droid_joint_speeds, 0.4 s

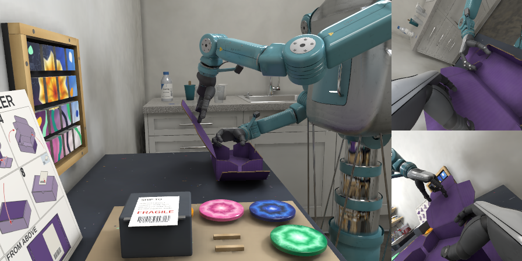R joints -6 11 -2 84 113 -46 -31, 410 -119 69, 14 98 -16, 99 -12 12, 61, tips 15 9 124, 21 84 125, 4 86 126. L joints 65 -1 -58 69 52 -81 -44, 525 -44 175, 28 28 -92, 3 95 30, 51, tips 15 -1 125, 15 -92 125, 7 -44 74. Torso joints 374. Base. Camera 690 958 322, -14 -97 -18, -99 15 -2

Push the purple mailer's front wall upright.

[0.00, 0.00, 0.00, 0.00, 0.00, 0.00, 0.00, 0.39, 0.000, 0.000, 0.000, 0.000, 0.000, 0.000, 0.000, -0.003, -0.002, -0.39, 0.58, 0.00, 1.27, -0.20, -0.11, 0.43, 0.46, 0.000, 0.000, 0.000, 0.000, 0.000, 0.000, 0.000, 0.000, 0.000, 0.000, 0.000, 0.000, 0.000]
